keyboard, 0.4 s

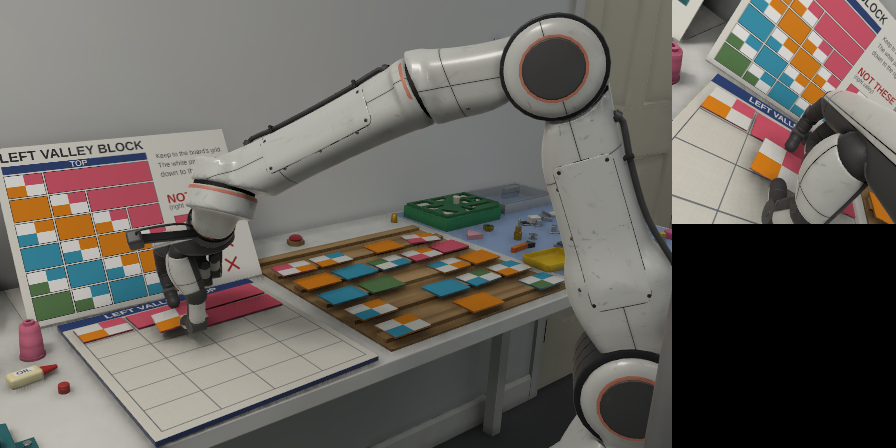R -231 448 939, -3 99 11, -52 -11 85, 26, tips 24 33 156, 24 97 156, 9 63 91, -14 59 82, -31 59 74. Base. Camera 479, 1 30 96, 100 -2 0

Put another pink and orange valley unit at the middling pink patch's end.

> a17 f5 s4 q6 x15
